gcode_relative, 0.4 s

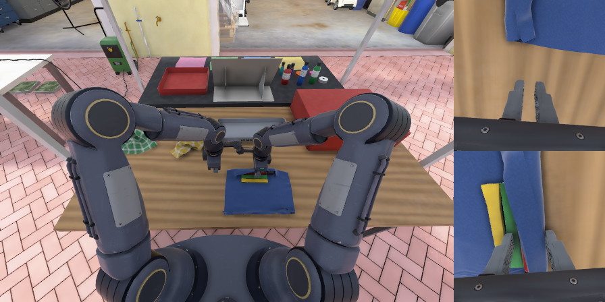R 458 -139 25, 0 0 -100, 100 0 0, 40. L 434 46 86, -1 0 -100, -100 0 1, 14. Base. Head 0 52. Camera 49 -1 693, 62 0 -78, 0 -100 0

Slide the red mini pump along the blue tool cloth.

T1 G91 G1 X-1.9 Y0.2 Z0.1 A0.0 B0.0 C0.3 S31.2
